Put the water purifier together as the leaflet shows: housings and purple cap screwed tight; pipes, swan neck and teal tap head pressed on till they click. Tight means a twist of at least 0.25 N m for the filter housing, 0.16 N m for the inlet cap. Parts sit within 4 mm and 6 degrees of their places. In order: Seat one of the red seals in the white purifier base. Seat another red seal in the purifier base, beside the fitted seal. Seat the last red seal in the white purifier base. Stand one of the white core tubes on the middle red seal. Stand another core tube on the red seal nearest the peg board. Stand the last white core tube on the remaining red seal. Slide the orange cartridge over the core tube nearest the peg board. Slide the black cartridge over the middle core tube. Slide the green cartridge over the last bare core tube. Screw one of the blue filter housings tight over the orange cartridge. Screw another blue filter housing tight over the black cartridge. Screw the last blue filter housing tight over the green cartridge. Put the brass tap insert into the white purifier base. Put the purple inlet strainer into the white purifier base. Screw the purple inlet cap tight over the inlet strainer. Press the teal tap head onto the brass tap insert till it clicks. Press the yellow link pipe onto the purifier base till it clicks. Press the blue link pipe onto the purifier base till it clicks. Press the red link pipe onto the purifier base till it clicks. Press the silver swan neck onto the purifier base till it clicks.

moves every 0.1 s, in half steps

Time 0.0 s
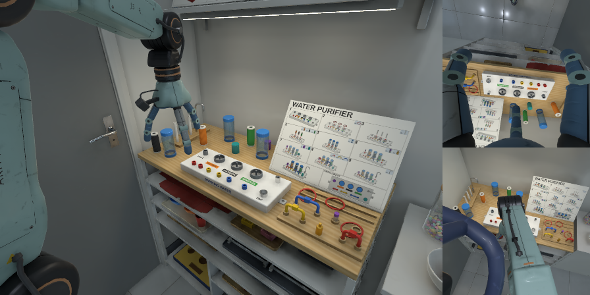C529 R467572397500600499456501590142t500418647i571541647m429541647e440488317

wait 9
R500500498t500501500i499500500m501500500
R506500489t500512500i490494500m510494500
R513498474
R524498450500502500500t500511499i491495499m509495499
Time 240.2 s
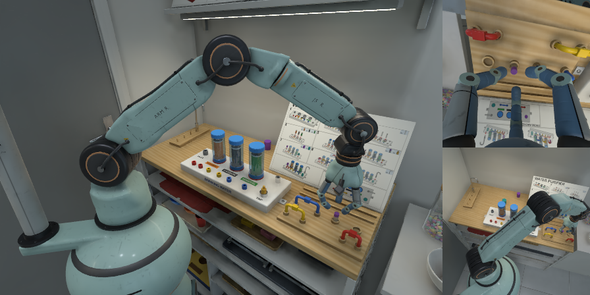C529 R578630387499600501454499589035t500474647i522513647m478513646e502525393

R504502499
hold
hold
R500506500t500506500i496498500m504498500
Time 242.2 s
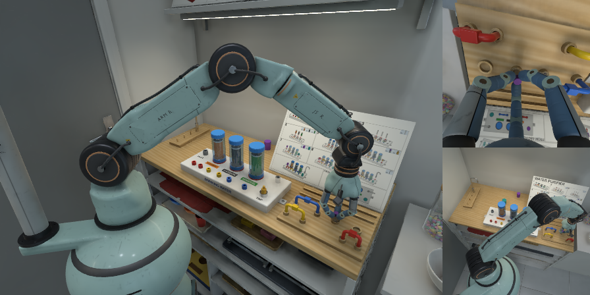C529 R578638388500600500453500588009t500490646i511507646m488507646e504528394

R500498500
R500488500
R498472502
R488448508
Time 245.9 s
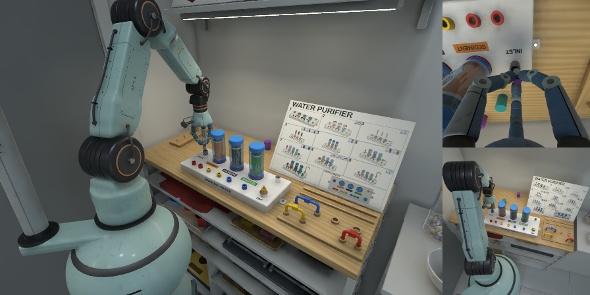C529 R474626491500600499477501597009t500490646i511507646m488507646e444501437

R505506497
R505510497
R502512498
R500512500
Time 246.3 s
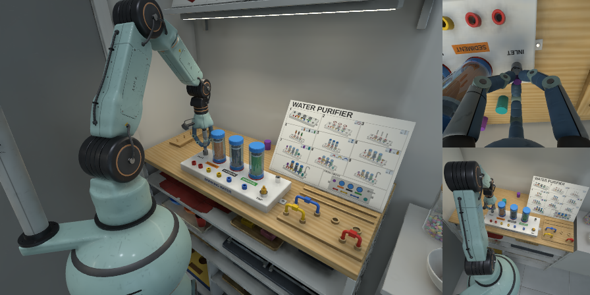C529 R475628490500600499477501597009t500490646i511507646m488507646e444502438

R500510500
R500510500
R500512500
R500512500
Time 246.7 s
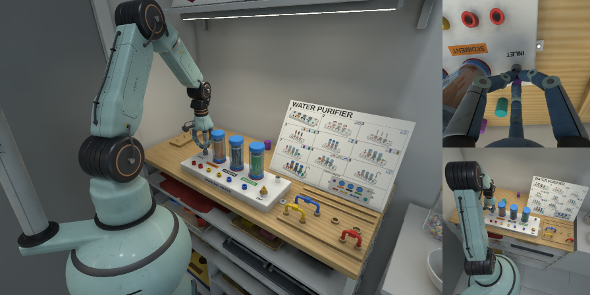C529 R475631490500600499477501597009t500490646i511507646m488507646e445503439

R500512500
R500510500
R500508500
R500506500
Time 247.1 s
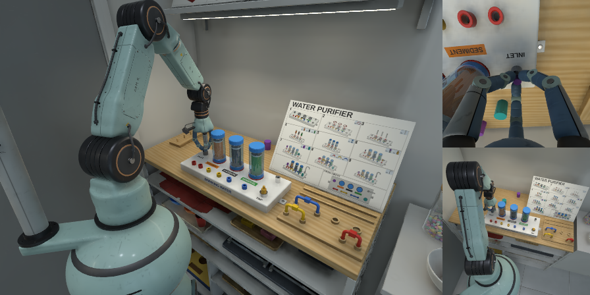C529 R475632490500600499477501597009t500490646i511506646m488507646e446504441

R500500500
hold
hold
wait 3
Rt500507497i490496495
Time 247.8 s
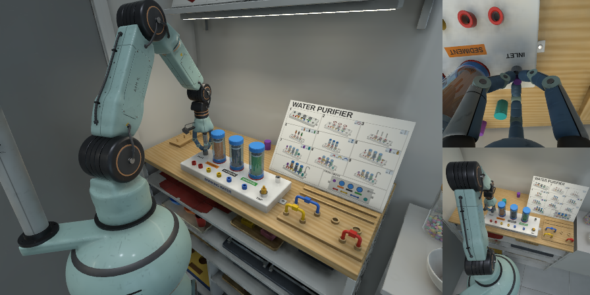C529 R475632490500600499477501597009t500490646i511506646m488507646e446504441

Rt500503499i495498498m505498498
R500496500t500499500i501500500m499500500
R500488500t500498500i502501500m498501500
R497478504500502500500t500496500i504502500m496502500
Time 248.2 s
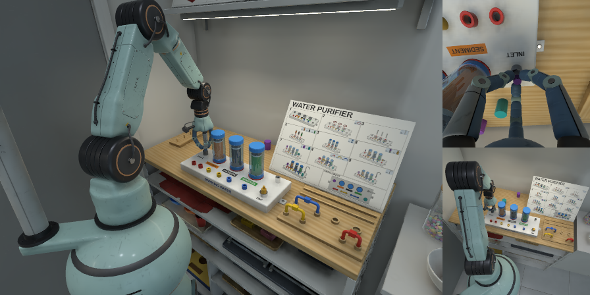C529 R475631490500600499477501597012t500488647i512507647m486508647e445503440

R492470519500508500500t500486500i510506500m490506500
R491468535500514500500t500475500i520511500m480512500
R505476548500518500500t500475500i521512500m481511500
R528488553500522500500
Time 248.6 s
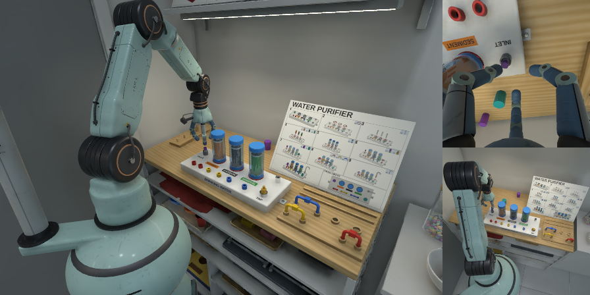C529 R475625498500600499489501599057t500463647i531518647m468518647e444503440

R561498551500526500500
R587504546502526500500
R603508537502526500500
R609510528502526498500
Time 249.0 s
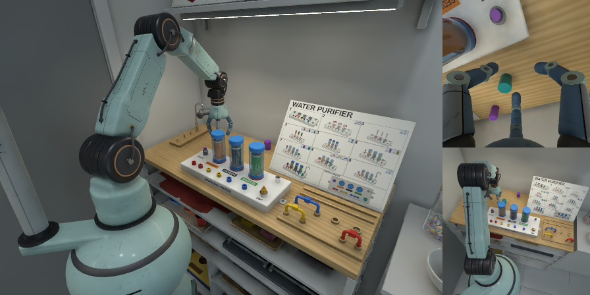C529 R495626507500600499509501600066t500459647i536521647m464520646e454512447

R610510520502526498500
R613510515500526498500
R616510511500522498500
R615510507502520498500
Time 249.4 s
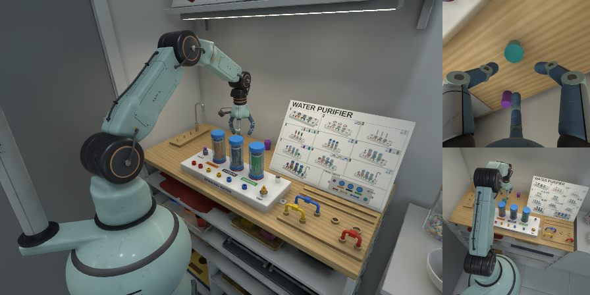C529 R520628511500600500527500596066t500459647i536521647m464520646e467524451

R615512507502518498500
R609512506500514498500
R593510504500510498500
R576508505500508498500
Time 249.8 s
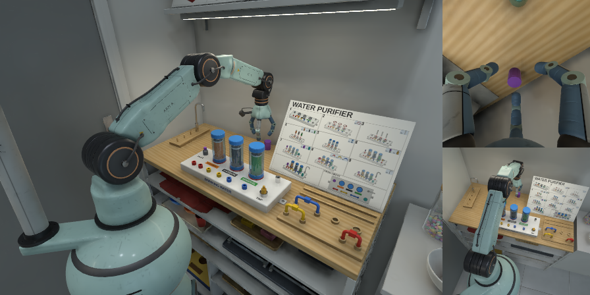C529 R542630511500600500536500593066t500459647i536521647m464520646e481540453

R555506503
R532504502
R514500501502500500500
R504500501
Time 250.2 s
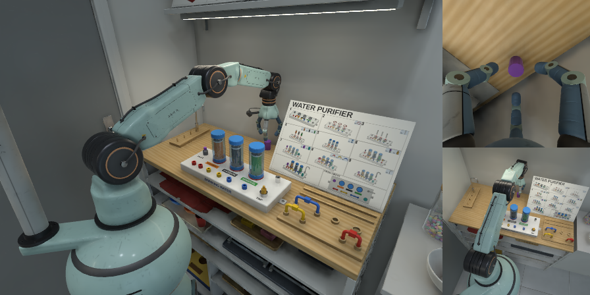C529 R548631512500600500537500593066t500459647i536521647m464520646e486549453

hold
hold
R498508500t500505500i496498500m504498500
R500518500
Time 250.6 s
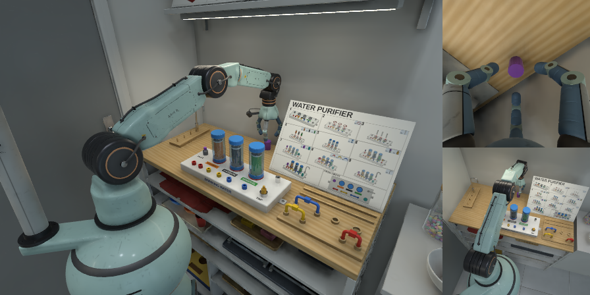C529 R548632512500600500537500593063t500462647i535520647m466520646e487550453

R500526500t500506500i496497500m504498500
R500530500t500506500i496497500m504498500
R500530500t500506500i496497500m504498500
R500526500t500506500i496498500m504498500
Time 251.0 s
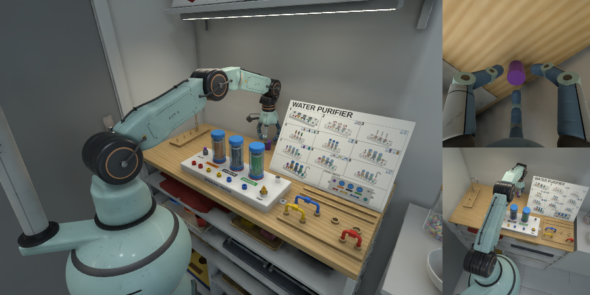C529 R548638512500600500537500593051t500469647i530517647m470517646e487552453

R502520500t500506500i496498500m504498500
R502514500t500506500i496498500m504497500
R500506500t500506500i496498500m504497500
Rt500506500i496498500m504497500
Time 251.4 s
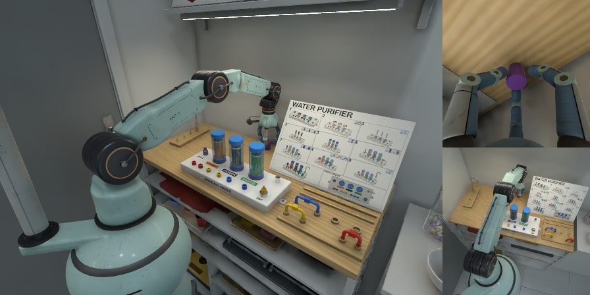C529 R548641512500600500537500593039t500476647i526515647m475514646e488554454

Rt500506500i496498500m504498500
R500500500498500500500t500506500i496498500m504498500
Rt500506500i496498500m504498500
Rt500506500i496498500m504498500
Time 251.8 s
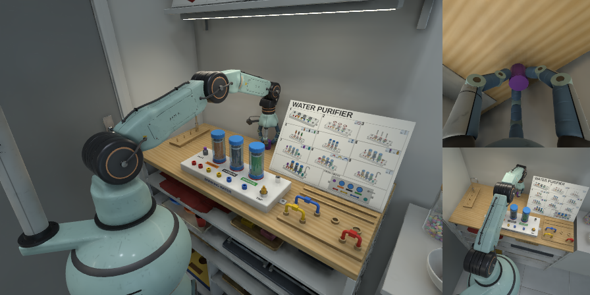C529 R548641512500600499537501593030t500482647i522513647m478513647e487554454

Rt500500499i498499500m499500500
R500498500t500508496i490494496m510494496
R498490500t500516491i480488489m520488489
R492478498t500519490i477486487m524486486
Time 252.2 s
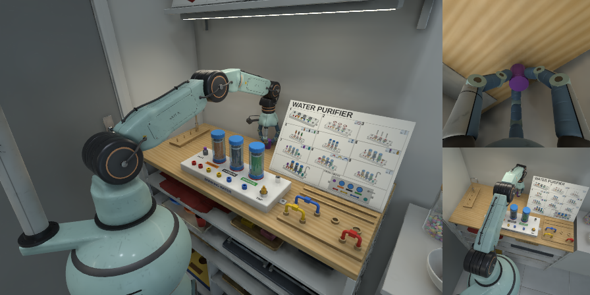C529 R548639512500600499537500593026t500484646i520511646m479512646e487554454

R470466498500496500500t500515493i482490491m520489490
R444458495500490500500t500514493
R420454492500486500500t500515493i481490490m521488489
R400456492500484500500t500516492i480489489m522487488
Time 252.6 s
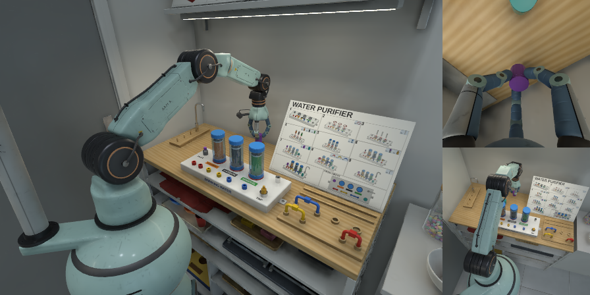C529 R534630511501600500530500595026t500485646i520511646m479512646e479537453

R389460492500482500500t500518491i477488487m524486486
R385464491498480502500t500520489i475486485m527485484
R385470491498480502500
R386476489500480502500
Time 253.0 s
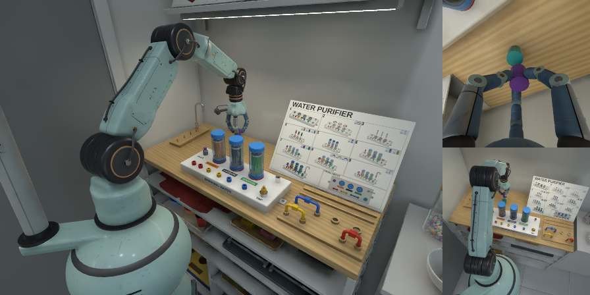C529 R509623509501600500515500599025t500485646i520511646m479512646e464519449

R387480485500480502500m527484484
R388484480498480502500
R393490466498482502500
R402494452500484502500
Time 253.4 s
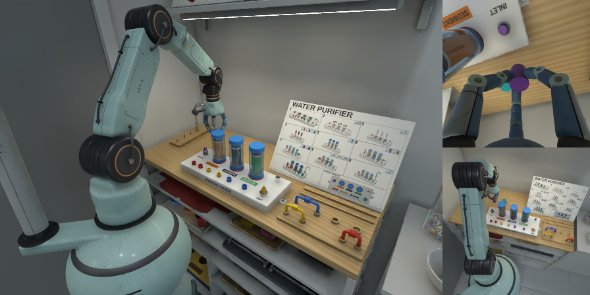C529 R485620503501600500501500600025t500485646i520511646m479512646e450507443

R425498444500486502500
R448502445498492502500
R470506457498496502500t500519490i474487485
R485506473
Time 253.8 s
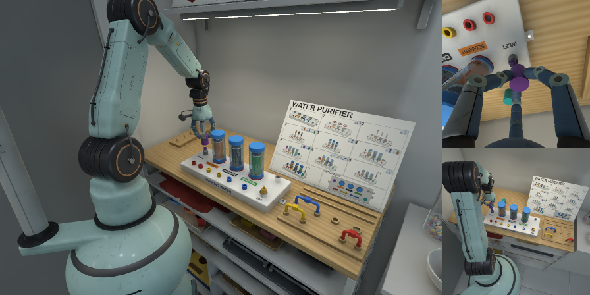C529 R475620492501600500495500600025t500485646i519511646m479512646e442500435

hold
R498500498
R500500500
hold
hold
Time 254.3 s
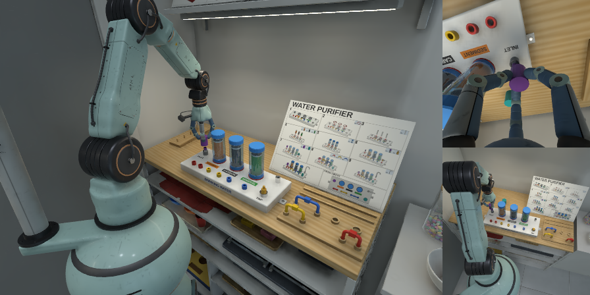C529 R474620491500600500495500600025t500485646i519512646m479512646e442499435

R504502493
R505506487
R502508488
R501508496
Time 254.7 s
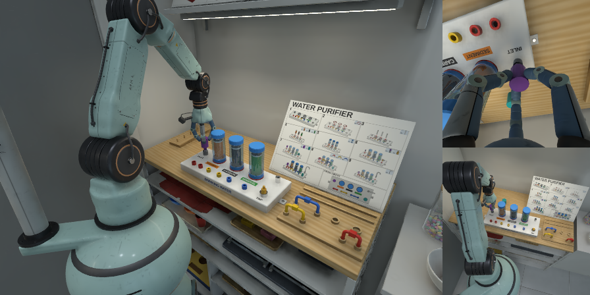C529 R475622489500600500495500600025t500485646i519512646m479512646e443499434

R500514500
R500522500
R500524500
R500522500
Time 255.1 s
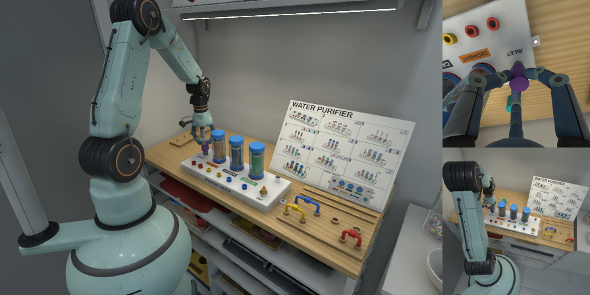C529 R475626489500600499495501600025t500485646i519512646m479512646e444501436

R500520500
R500520500t499518490i475487485m528486483
R500516500
R500510500
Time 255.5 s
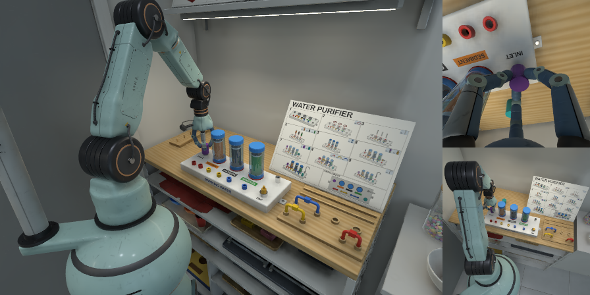C529 R475630489500600499495501600025t500485646i519512646m479512646e445502439

R500506500
hold
hold
R501500506498498498500t500510496i486494494m515492494
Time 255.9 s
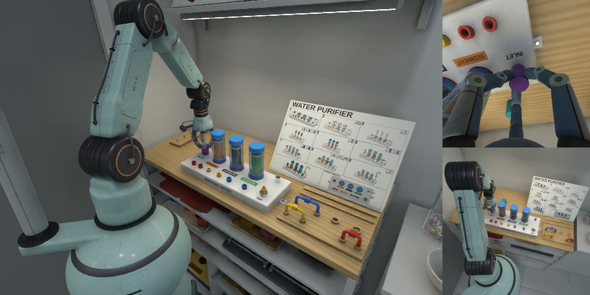C529 R475630489501600499495501600025t500485646i519511646m479512646e445503439

R500498512493494493500t500501500i499500500m501500500
R498500512487492485500t500498500i502501500m498501500
R498504512480492480500t500498499i504503500m497503500
R498506510476486477500t500489499i508506500m493506500
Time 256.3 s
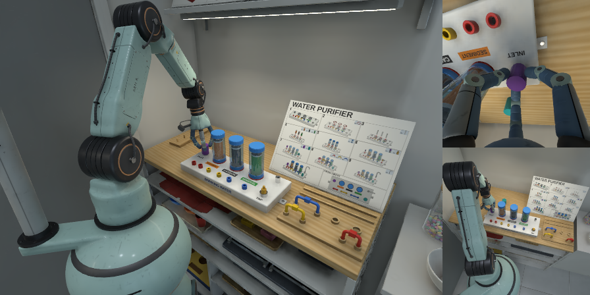C529 R475630490512598488489514599033t500479647i522512646m477513646e443505442

R498506508474478476500t500488498m493506500
R497504504478462487500t500488498i503502500m497502500
R498502502480444500500t500495500m501500500
R500500500478428510500t500500501
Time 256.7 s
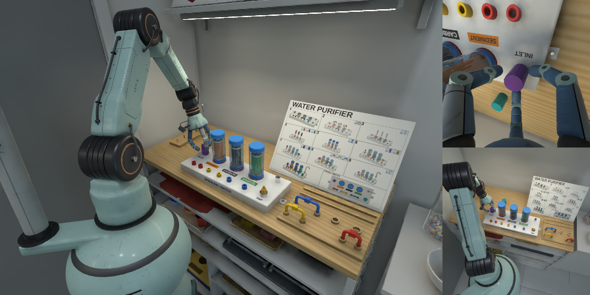C529 R475631491524595478458530586048t500467646i527516646m473516646e440508448

R500500500476414518500
R500500500476408520500
R500500500478410520500t500501500
R500500500476406520500
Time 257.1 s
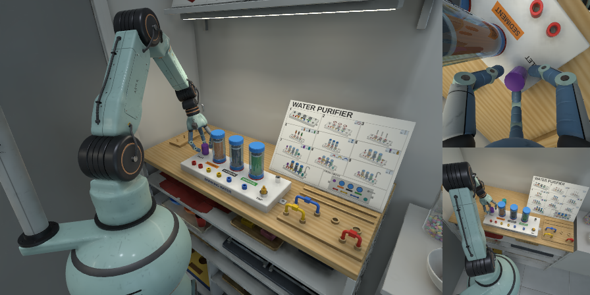C529 R475631491524595478410530532046t500469647i526515646m474516646e440508448

R500500500476406520500
R498500500476408520500
R500500500476408520500
R500500500476410520500
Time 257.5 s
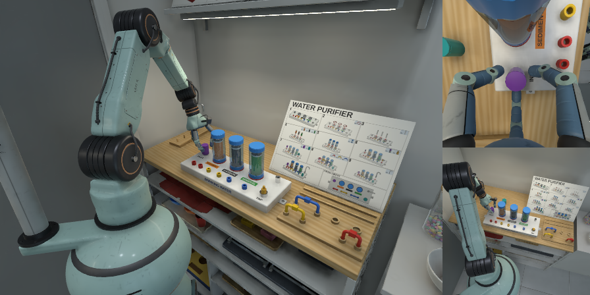C529 R475631491525594478409515461045t500469647i526515646m474516646e439508448

R500500500475408522500
R500500500477408522500
R500500500478412520500
R500500500480422516500
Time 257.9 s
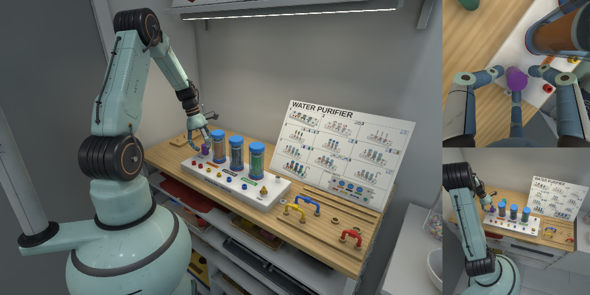C529 R475631491524595478453491412045t500469647i526515646m474516646e440508448

R500500502485440513500
R500500500493466507500
R500500500498490502500
hold
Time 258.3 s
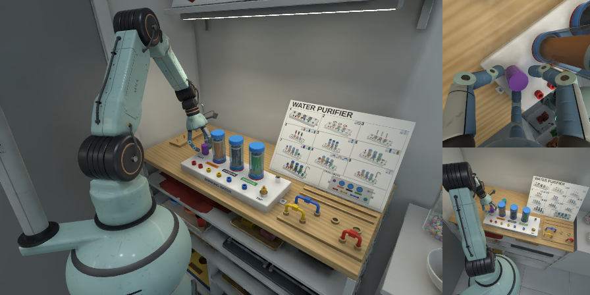C529 R475631491524595478474485405045t500469647i526515646m474516646e439508448

R500500500
Rt500506500i496498500m504497500
R500500500500502500500t500512500i491494500m510494500
R500500500500506498500t500512500
R500500500502508498500t500501500i499499500m502499500
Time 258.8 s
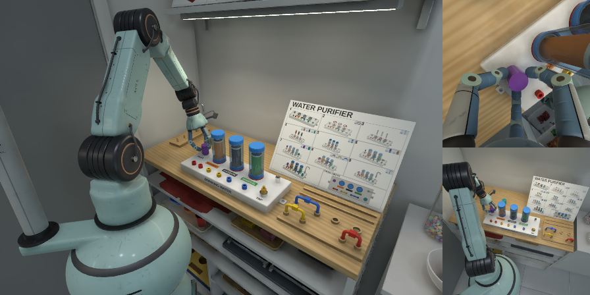C529 R475631491524594478472485405031t500477647i521512647m480512647e439508448

R500500500504512499500t500503498i496498498m503498498
R500500498507528493500t500506496i491495495m507495495
R500500500513550488500t500508496i489494495m509494495
R500500500520574484500i490495496m508494496
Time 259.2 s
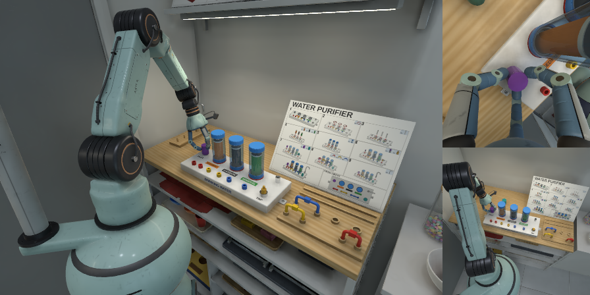C529 R475631491524595478451493413030t500477646i521511646m481512645e439508448

R500500500524592480500t500506498i492497497m505495498
R500500500525600478500t500505498i494499498m503496499
R500500500525602476500
R500500500527602477500m503496499
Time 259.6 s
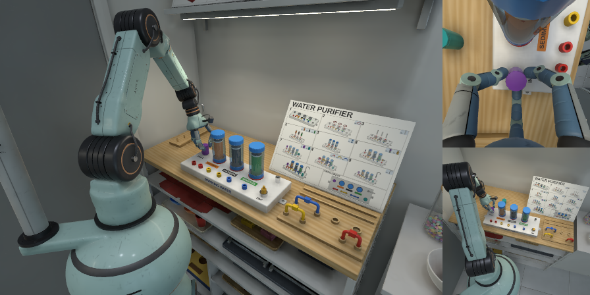C529 R475631491524594478406517469030t500477646i520511645m481512645e439508448

R500500500527602477500t500507497i494499498m504495498
R500500500527602477500t500508497i493498498m505494498
R500500500527604477500t500507497i495498499m504494498
R500500500527604477500t500508497i495497499m505493498
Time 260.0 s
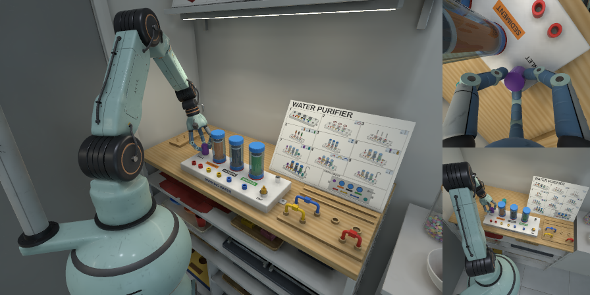C529 R475631491524595478418532547029t500476647i519512645m481512646e440508448

R500500500525602476500t500507497i497497499m504494498
R500498500525602476500t500508497i496496499m505494497
R500498500527602477500t500509496i495496498m506494496
R500500500527600477500m507494496
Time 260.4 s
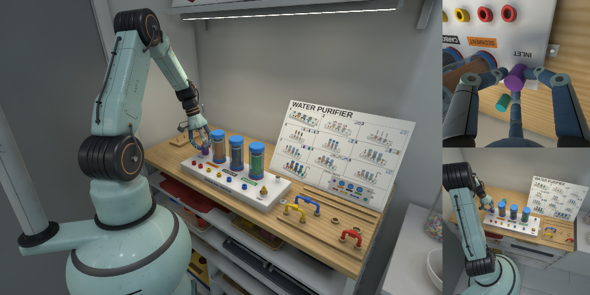C529 R475631491524595478481527594029t500477646i519511645m480510646e440508448

R500500500527604477500i495496498
R500500500527602479500
R500502500527602477500i495495498
R500502500527604477500
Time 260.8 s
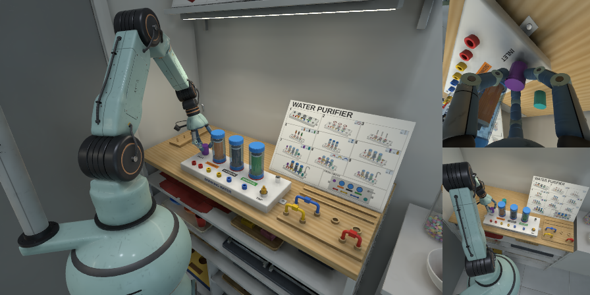C529 R475631491524595478558504582028t500478645i519511645m480511646e440508448

R500500500525602476500t500505498i497496499m506494496
R500500500527604477500t500503499i498497500m505495497
R500502500527602477500
R500500500525600476500t500504499i495497498m507493496
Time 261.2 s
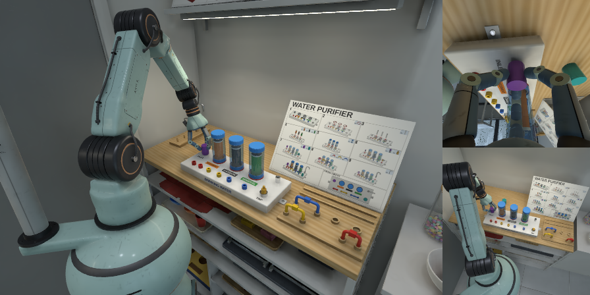C529 R475631491524595478597480516029t500479645i520511646m480512646e440508448

R500500502525602476500i493496497
R500502502527602477500t500505498i492496496m508492495
R502502500527602477500
R502502500525602476500t500504499
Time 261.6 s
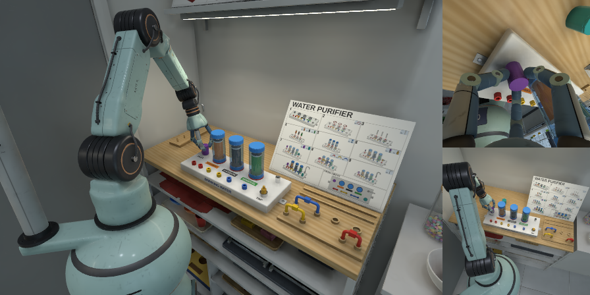C529 R474631491524595478574468440028t500479644i520511646m481512646e440508448

R500502500525598476500i492497496
R500502500520582480500
R500502500515562485500
R502502500510534492500t500504499i491499496m504494498
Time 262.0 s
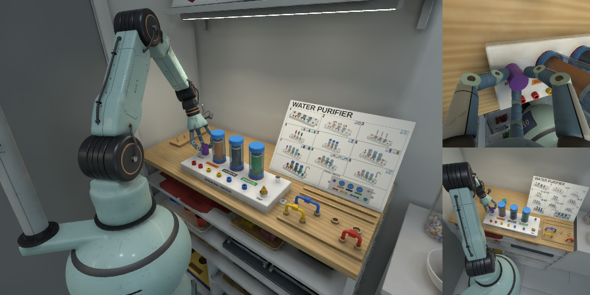C529 R474631491524595478520473406028t500479645i521510646m482511644e440508448

R502502500503512496500t500503500i493500498m502495500
Ri491499497m503495499
Rt500504499i490498496m505494499
Ri493497497m505496498
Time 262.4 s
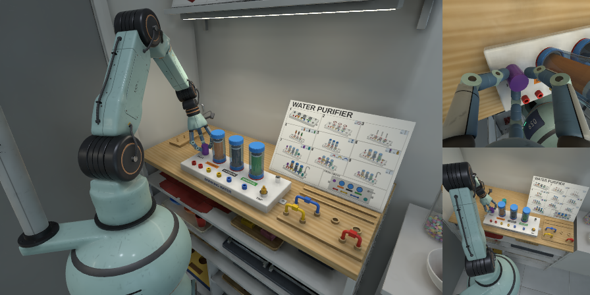C529 R475632491524595478514474404029t500479645i520512646m480510645e440508448

R500500498500498500500t500501499i498499499m502499499
R500500498498494500500t500499500i501500500m499501500
R500502498495480503500t500497500i503502500m497502500
R500502500490464508500t500495500i505503500m496503500
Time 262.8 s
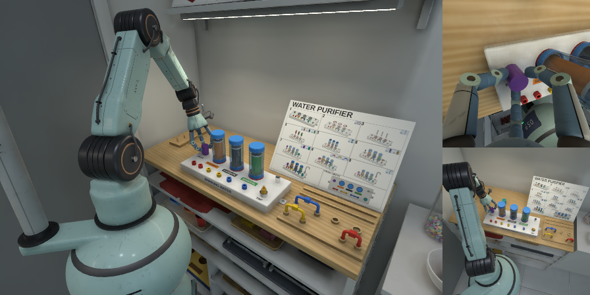C529 R475632491524595478522473406032t500477645i522512646m479511645e440508448

R500500500483436513500
R500500500476408520500m498501500
R500500500473396523500t500497501m498501501
R500500500473396523500t500497501m498501501
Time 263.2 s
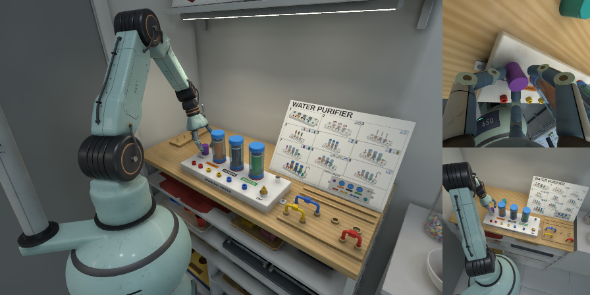C529 R475632491524594478575467442040t500473645i526514646m476513645e440508448

R500500500473396523500i500501500m498502501
R500500500473398523500
R500500500473396523500t500499500
R500500500475396524500
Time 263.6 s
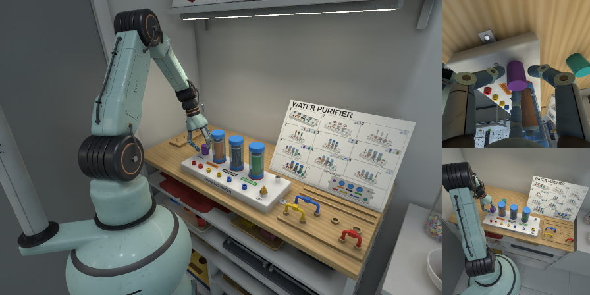C529 R475632491524594478596480519044t500470646i526515646m474515646e440508448

R500500500473394523500
R500500500473398521500
R500500500473396523500
R500500500473396523500
